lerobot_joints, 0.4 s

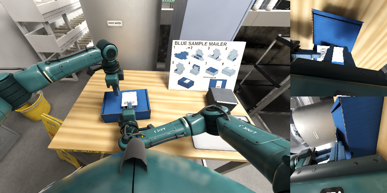R joints 54 9 -103 103 -25 -97 10, 458 44 900, 98 4 -22, -22 0 -98, 0. L joints 79 24 -80 79 79 -93 -34, 526 105 935, -1 0 -100, 100 2 -1, 27. Torso joints 407. Base. Head -4 47. Camera 109 -5 1335, 68 -5 -73, -7 -100 0
{"right_j1.pos": 54.2, "right_j2.pos": 8.7, "right_j3.pos": -103.1, "right_j4.pos": 103.1, "right_j5.pos": -25.3, "right_j6.pos": -97.2, "right_j7.pos": 10.2, "right_grip.pos": 0, "left_j1.pos": 79.0, "left_j2.pos": 23.9, "left_j3.pos": -80.3, "left_j4.pos": 79.4, "left_j5.pos": 79.4, "left_j6.pos": -93.4, "left_j7.pos": -34.4, "left_grip.pos": 25, "t1.pos": 407.1, "forward.pos": 0.0, "left.pos": 0.0, "turn_left.pos": 0.0, "pan.pos": -4.0, "tilt.pos": 47.0}

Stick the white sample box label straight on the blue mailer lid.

{"right_j1.pos": 54.8, "right_j2.pos": 9.0, "right_j3.pos": -101.5, "right_j4.pos": 104.4, "right_j5.pos": -19.6, "right_j6.pos": -96.7, "right_j7.pos": 9.0, "right_grip.pos": 4, "left_j1.pos": 78.0, "left_j2.pos": 15.2, "left_j3.pos": -81.2, "left_j4.pos": 72.7, "left_j5.pos": 77.5, "left_j6.pos": -91.9, "left_j7.pos": -32.2, "left_grip.pos": 25, "t1.pos": 407.2, "forward.pos": 0.0, "left.pos": 0.0, "turn_left.pos": 0.0, "pan.pos": -3.9, "tilt.pos": 47.0}
